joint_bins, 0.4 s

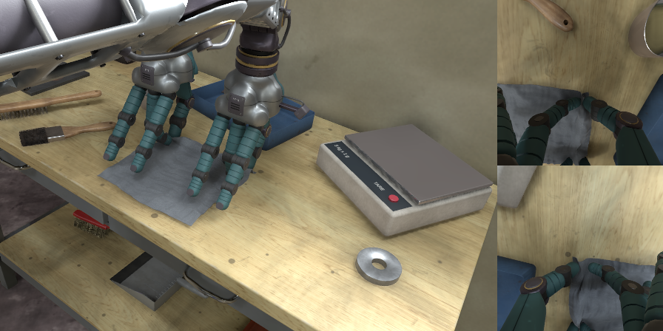R joints -6 87 32 41 -56 69 -161, 868 114 29, 1 1 -100, -94 -33 -2, 19, tips 0 -16 232, 37 164 207, 0 31 234, -37 156 213. L joints -17 71 -52 77 40 46 166, 798 316 29, 2 1 -100, 94 34 2, 3, tips 0 21 232, 37 -165 206, 0 -10 234, -37 -165 206. Torso joints 252. Camera 271 -470 604, 59 57 -57, 74 -67 10

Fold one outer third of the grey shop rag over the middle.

128 128 128 128 128 128 128 19 128 130 128 128 128 128 128 128 128 128 128 128 128 128 128 128 128 128 128 0 128 126 128 128 128 128 128 128 128 128 128 128 128
